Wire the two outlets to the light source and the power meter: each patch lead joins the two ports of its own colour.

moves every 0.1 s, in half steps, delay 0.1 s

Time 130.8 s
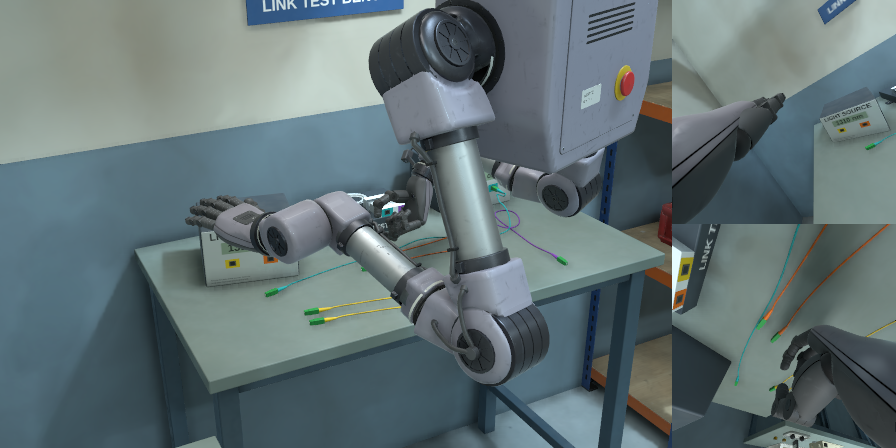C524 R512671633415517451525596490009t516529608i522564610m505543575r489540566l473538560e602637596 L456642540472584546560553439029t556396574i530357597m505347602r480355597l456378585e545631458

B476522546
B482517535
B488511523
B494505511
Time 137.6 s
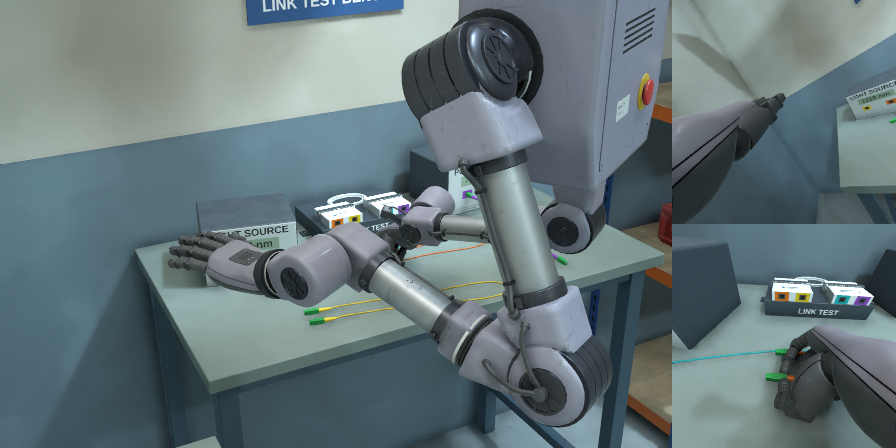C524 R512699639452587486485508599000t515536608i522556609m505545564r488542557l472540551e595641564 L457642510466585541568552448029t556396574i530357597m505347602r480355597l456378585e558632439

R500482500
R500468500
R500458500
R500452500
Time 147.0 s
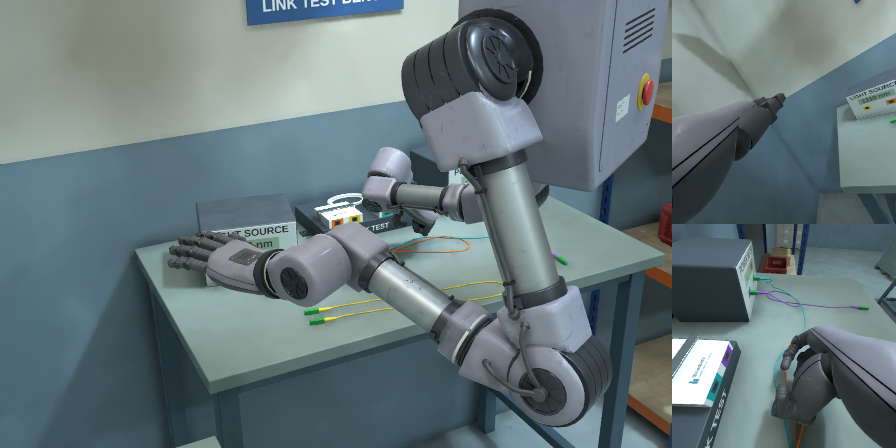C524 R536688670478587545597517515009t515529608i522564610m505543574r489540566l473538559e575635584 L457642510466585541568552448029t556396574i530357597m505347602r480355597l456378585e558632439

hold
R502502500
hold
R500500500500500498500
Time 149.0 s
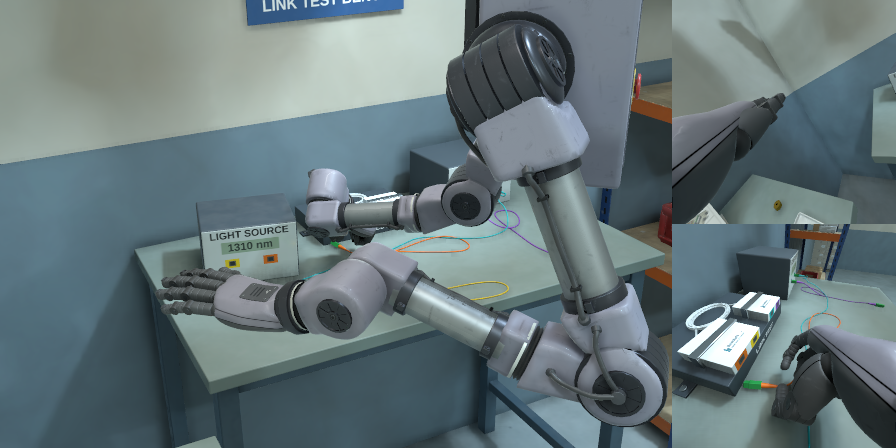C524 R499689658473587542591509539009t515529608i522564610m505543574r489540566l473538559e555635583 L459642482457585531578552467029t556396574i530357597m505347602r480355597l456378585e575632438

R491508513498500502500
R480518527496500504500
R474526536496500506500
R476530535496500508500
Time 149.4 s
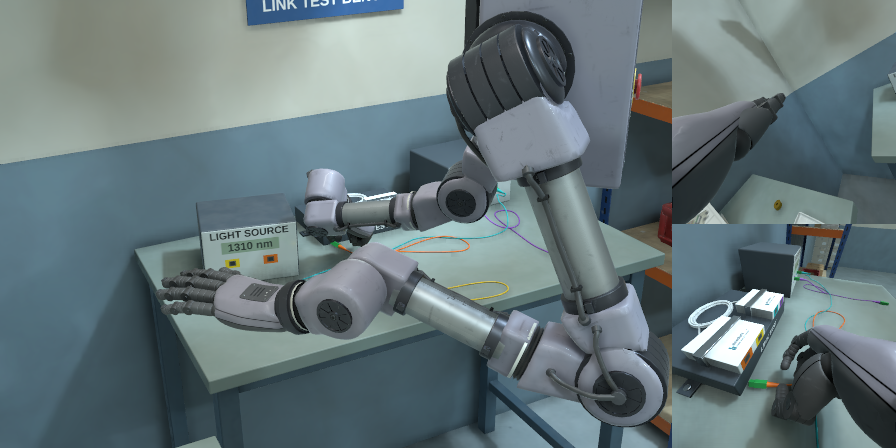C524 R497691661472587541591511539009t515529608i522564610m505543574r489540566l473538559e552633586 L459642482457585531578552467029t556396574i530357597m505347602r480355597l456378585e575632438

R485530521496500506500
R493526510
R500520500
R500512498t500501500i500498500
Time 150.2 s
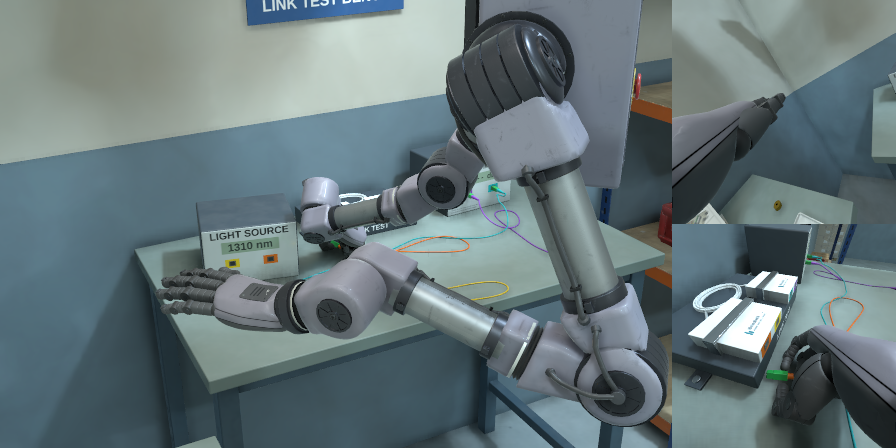C524 R493699666468587539591516539007t515530608i522562609m505543573r489540566l473538559e545629590 L459642482457585531578552467029t556396574i530357597m505347602r480355597l456378585e575632438

Ri500498499m500500497r500500497l500500498
R498500500t500502500i500498500m500500497r500500497l500500498
Rt500502500i500498500m500500497r500500497l500500498
Rt500503500i500497500m500500497r500500497l500500498
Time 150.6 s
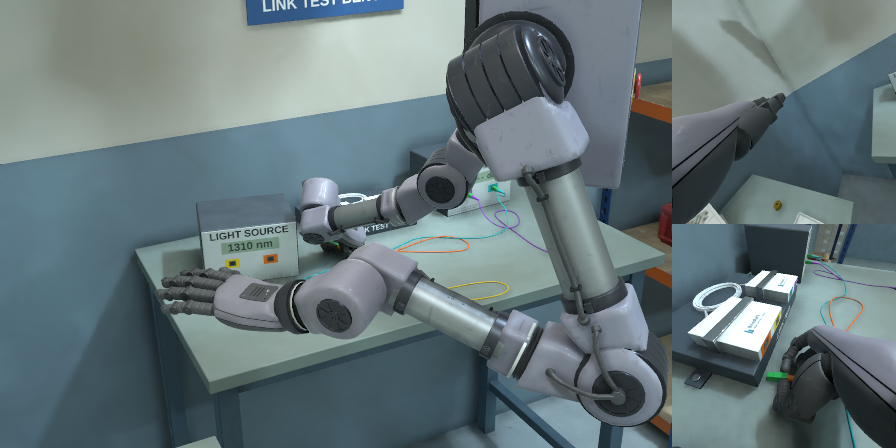C524 R493699665468587538591516539001t516535607i522558608m505543569r489540562l473538556e545629590 L459642482457585531578552467029t556396574i530357597m505347602r480355597l456378585e575632438

Rt500503499m500500497r500501497l500501498
Rt500504499i500497499m500500497r500501497l500501498
Rm500500497l500501498
Rt501505499i500496499m500501498r500501498
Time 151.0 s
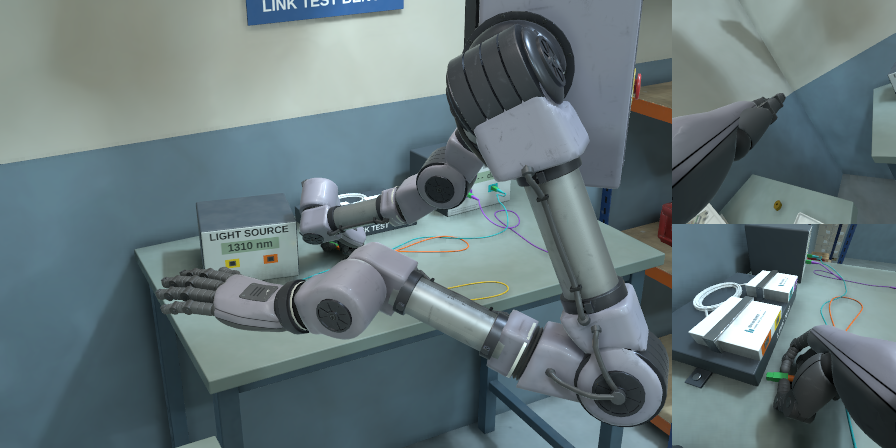C524 R492699665468587538591516539000t516536607i522556608m505543565r488541558l473539553e545629590 L459642482457585531578552467029t556396574i530357597m505347602r480355597l456378585e575632438

Rt501508497i499493497l500501499
R500498500t501509496i499492496r500501499
R502490498l500501499
R504480494t501510496i499492496m500501499
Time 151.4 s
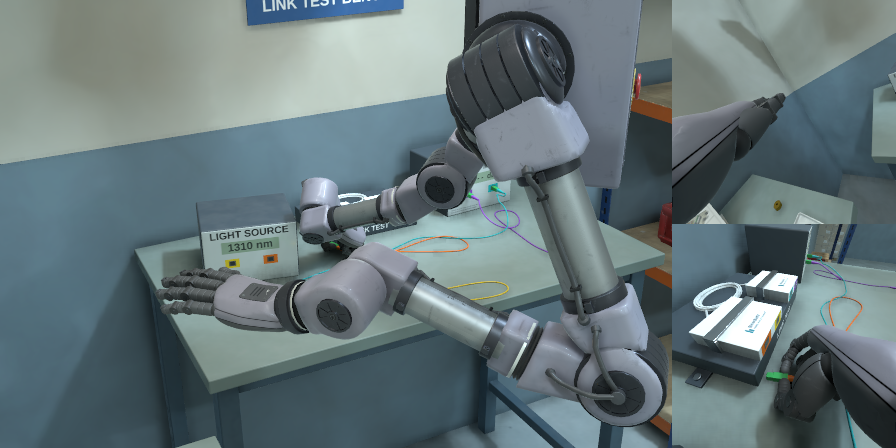C524 R492699665468587538591516539000t515536608i522555608m505544563r488542556l472540551e545629590 L459642482457585531578552467029t556396574i530357597m505347602r480355597l456378585e575632438

R511466487
R517456479
R522460471
R524472469
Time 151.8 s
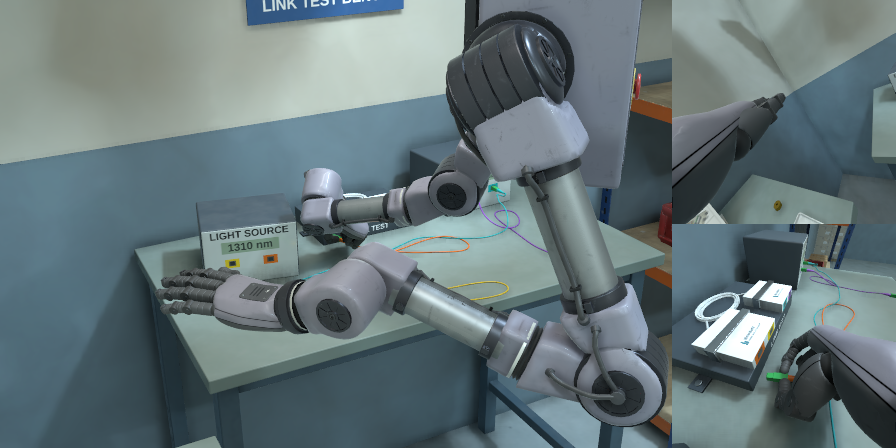C524 R495692663468587539591516539000t515537608i522556609m505545562r488543556l472540551e551632587 L459642482457585531578552467029t556396574i530357597m505347602r480355597l456378585e575632438

R515484481
R506496492
hold
hold
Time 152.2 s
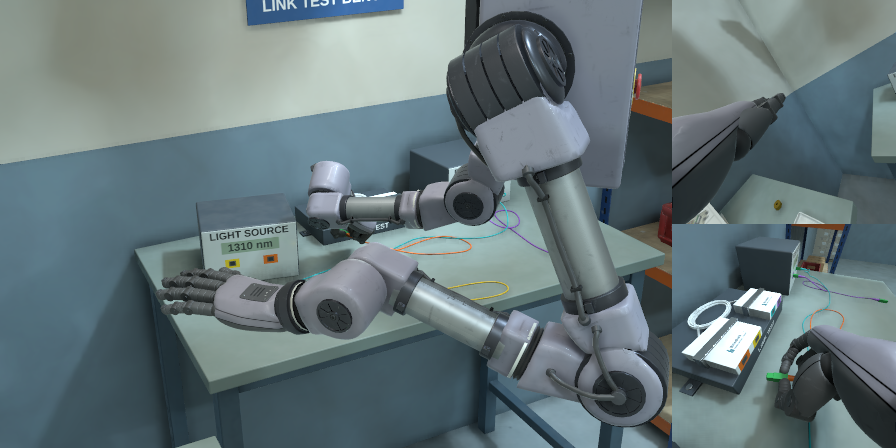C524 R498688658468587538591516539000t515537608i522556609m505545562r488543556l472540551e556635584 L459642482457585531578552467029t556396574i530357597m505347602r480355597l456378585e575632438

R500500500
hold
hold
R502498500489498511500
R504498498478496525500
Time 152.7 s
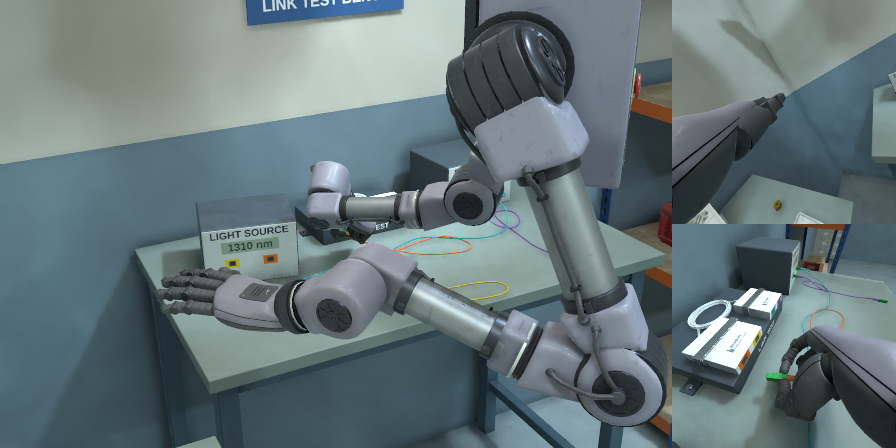C524 R498688658468587538591517539000t515537608i522556609m505545562r488543556l472540551e556635584 L459642482457585531578552467029t556396574i530357597m505347602r480355597l456378585e575632438

R508498500472496534500
R506498498468496538500
R504496498467496542500
R506496498469498544500
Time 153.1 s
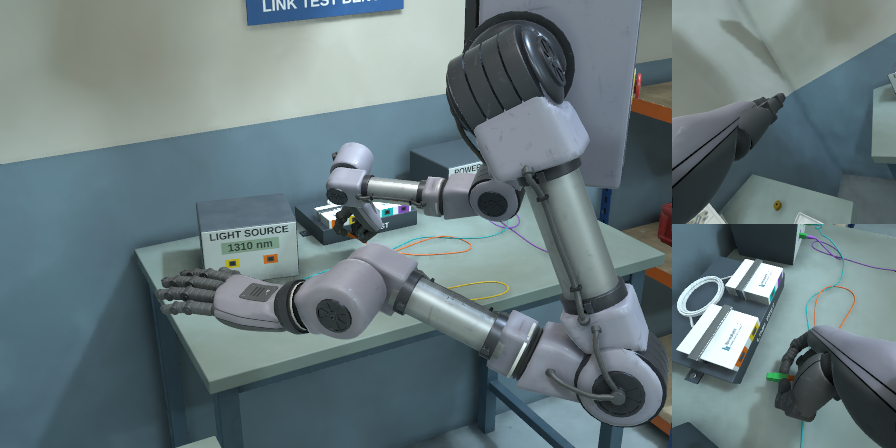C524 R498688657444581518581548534000t515537608i522556609m505545562r488543556l472540551e568636590 L459642482457585532578552467029t556396574i530357597m505347602r480355597l456378585e575632438

R506496496467500548500
R506496496467502548500
R506498498467506550500
R506498498467510550500
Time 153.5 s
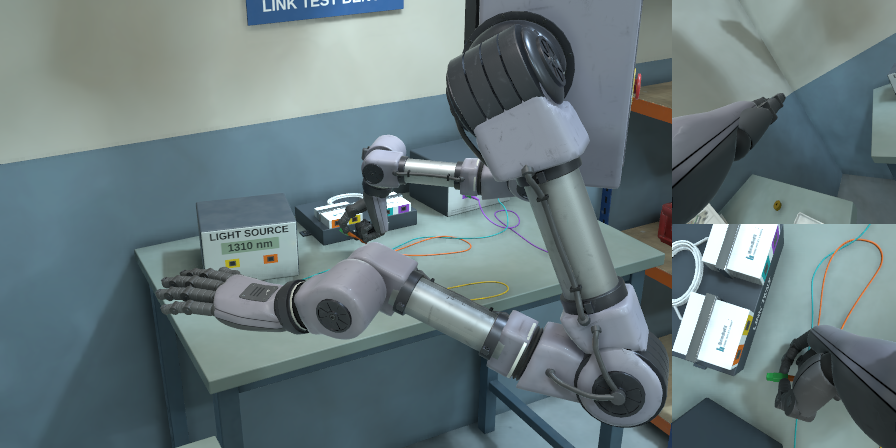C524 R498686656419559502558579519000t515537608i522556609m505545562r488543556l472540551e587632602 L459642482457585532578552467029t556396574i530357597m505347602r480355597l456378585e575632438

R506498498467512550500
R506498498469514548500
R508498498469518546500
R510498501469520542500
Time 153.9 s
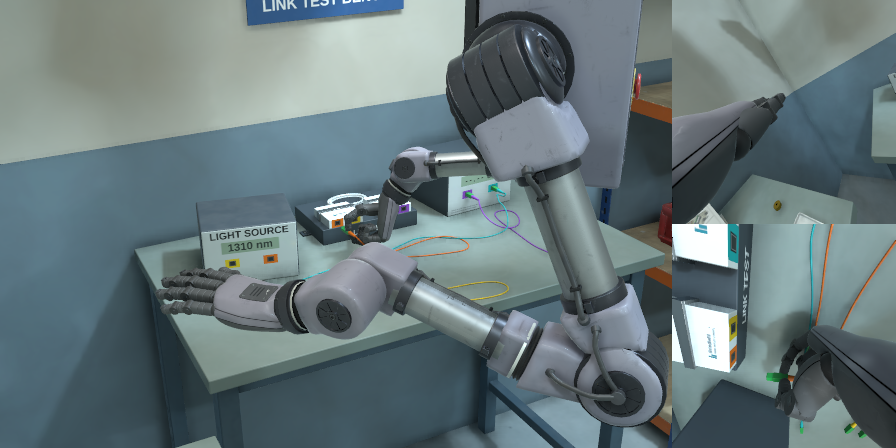C524 R498684655403526501526596493000t515537608i522556609m505545562r488543556l472540551e602624610 L459642482457585532578552467029t556396574i530357597m505347602r480355597l456378585e575632438

R507500508476516531500
R503504516485512519500
R497506520493506510500
R495508518
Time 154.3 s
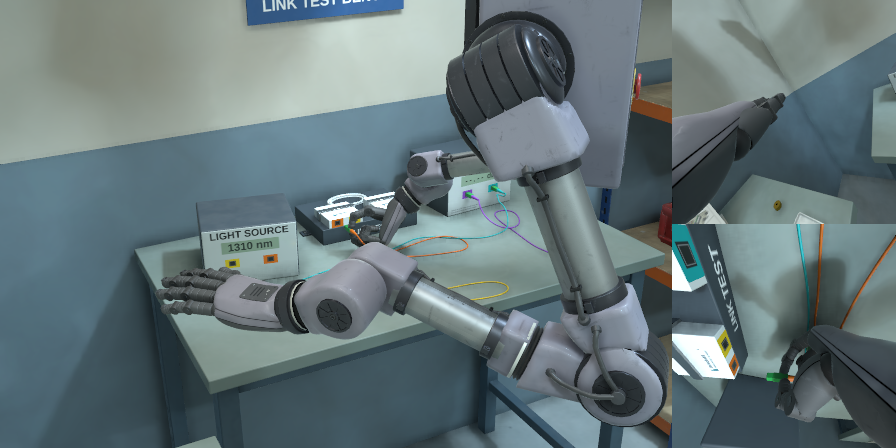C524 R499684657401507510504597476000t515537608i522556609m505545562r488543556l472540551e606620613 L459642482457585531578552467029t556396574i530357597m505347602r480355597l456378585e575632438

hold
hold
R500502500
hold
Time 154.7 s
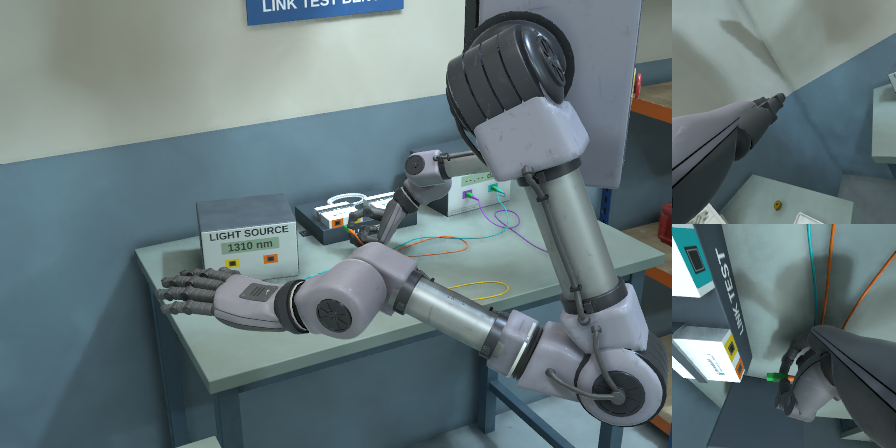C524 R498685659401507509504597476000t515537608i522556609m505545562r488543556l472540551e604620614 L459642482457585531578552467029t556396574i530357597m505347602r480355597l456378585e575632438

hold
R495504512
R490510525498500498500
R484508531
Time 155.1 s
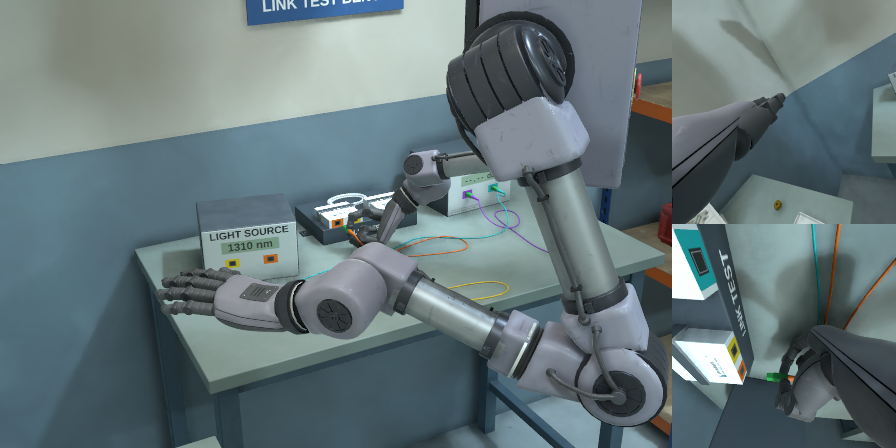C524 R498685660401507509504597476000t515537608i522556609m505545562r488543556l472540551e603621614 L459642482457585531578552467029t556396574i530357597m505347602r480355597l456378585e575632438

R484506531
R489504523
R493502516
hold
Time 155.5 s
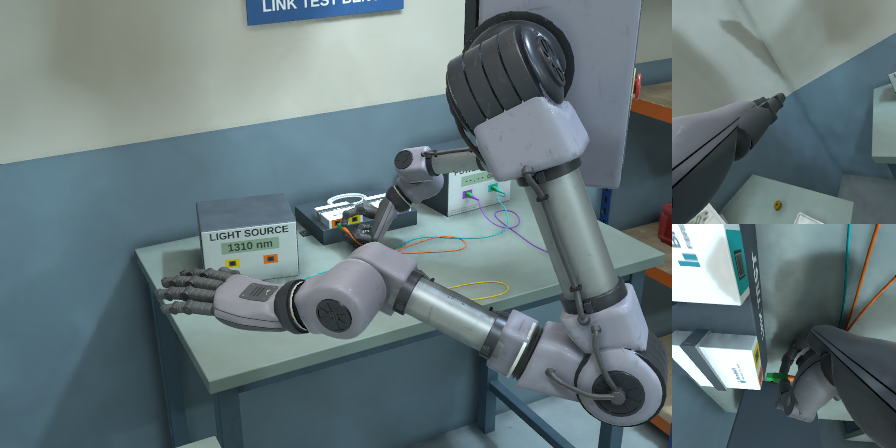C524 R495687666401507509505597475000t515537608i522556609m505545562r488543556l472540551e596621616 L459642482457585531578552467029t556396574i530357597m505347602r480355597l456378585e575632438

R500500502
hold
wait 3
R498500506
R495500510502500500500
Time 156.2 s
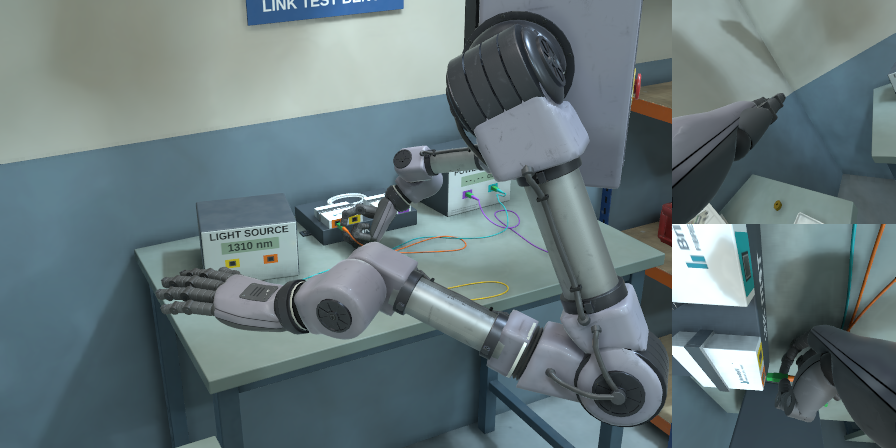C524 R495687667401508509505597475000t515537608i522556609m505545562r488543556l472540551e595621616 L459642482457585531578552467029t556396574i530357597m505347602r480355597l456378585e575632438

R493500512
R495500510
hold
hold
